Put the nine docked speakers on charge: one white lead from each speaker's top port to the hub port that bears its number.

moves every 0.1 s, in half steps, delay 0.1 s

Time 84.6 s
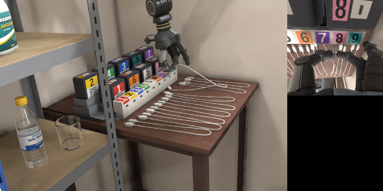C521 R522596569513599502552491585008t500482659i530593677m500513661r470593677e537429512

R487496507504500513500
R494498504
R496500500503498504500
R502500496
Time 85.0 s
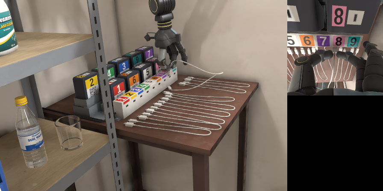C521 R520595570506600505552493585008t500482659i530594677m500513661r470594676e541426515

R514498494505500503500
R521498488514498503500
R520498487525496504500
R513498487533494505500t500510494m500485491r500501500
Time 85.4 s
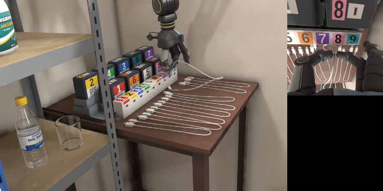C521 R523595569503599514551486585008t500482659i530594677m500513661r470594676e539423512

R514500489538494505500
R518502491539494506500t500512493i500501500m500482489
R518502491539494506500t500513492m500480488
R520502492538494508500t500515490m500478485
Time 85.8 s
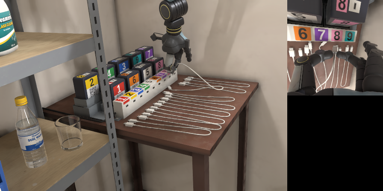C521 R526595567497592539549467581008t500482659i530595676m500513661r470595676e529423501

R521502495537490512500t500516489m500475483
R524504496534488517500t500518488m500473481
R526506497531486518500e491544504
R527508495528484521500e497552514
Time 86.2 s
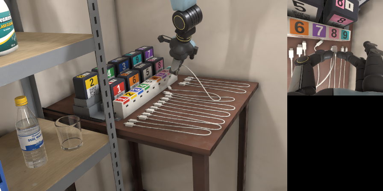C521 R529595567487582556547455576008t500482659i530595677m500513661r470595676e524427498

R522508495525484521500e512556530
R524510496520484528500e529554550
R525512499513484533500e547554566
R525514499506484537500e565554580
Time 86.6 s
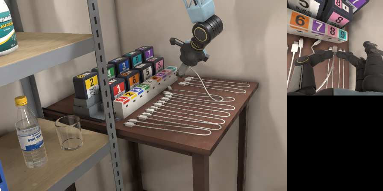C521 R533596567468568566546451574008t500482659i530595677m500513661r470595676e526437503

R521516499504484538500
R516516499499484538500
R514518498495486538500
R513518497492490538500
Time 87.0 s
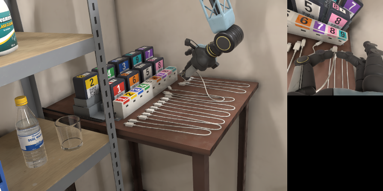C521 R536599566446557562549462578008t500482659i530595677m500513661r470595676e538448517

R512518499489494539500
R509518500489494539500
R508518502488492538500
R509520500489492535500e560564532
